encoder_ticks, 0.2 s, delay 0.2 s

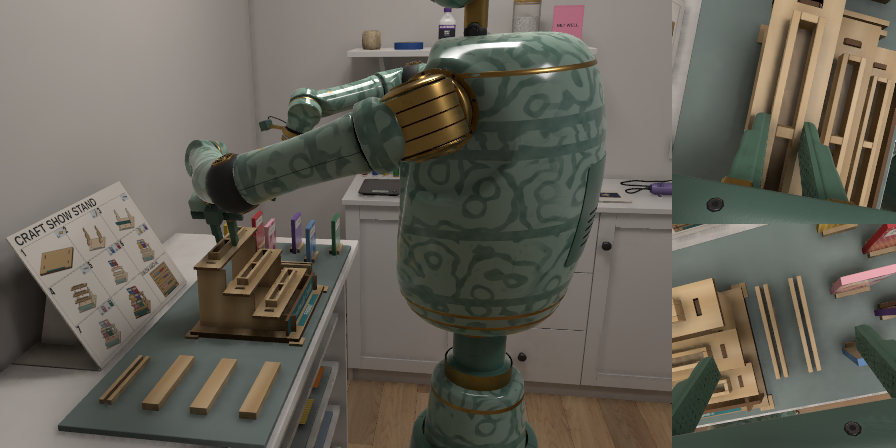R joints 89 43 -97 95 -128 76 18, 554 -209 240, 33 10 -94, 27 -96 0, 110. L joints 71 12 -76 63 -127 81 -50, 562 4 178, 11 -36 -93, -96 -28 0, 24. Torso joints 441. Base. Camera -237 1067 636, 43 -85 -31, -90 -44 -2
3065,2540,946,3124,594,2917,2257,110,2855,2181,1187,2766,602,2971,1480,24,441,0,0,2048

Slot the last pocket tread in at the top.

3065,2540,946,3124,595,2917,2256,110,2848,2204,1187,2789,604,2967,1481,0,441,0,0,2048
